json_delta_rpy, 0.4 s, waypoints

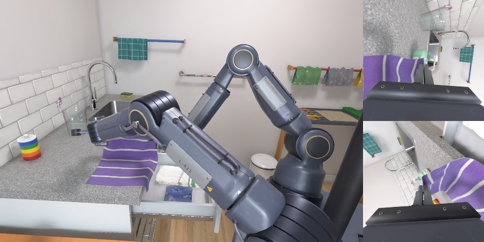R 632 -90 1045, 92 -21 -33, -23 38 -90, 2. L 804 19 1053, 71 -56 -42, 23 -38 90, 2. Base. Camera 90 508 1451, 50 -77 -39, -83 -55 3

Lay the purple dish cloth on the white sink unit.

{"right": {"position": {"x": -63.9, "y": 95.1, "z": -61.0}, "rotation": {"roll": 10.3, "pitch": 6.3, "yaw": 0.5}, "grip": 0.03}, "left": {"position": {"x": -69.3, "y": 103.2, "z": -66.6}, "rotation": {"roll": 10.3, "pitch": 6.3, "yaw": 0.8}, "grip": 0.03}}
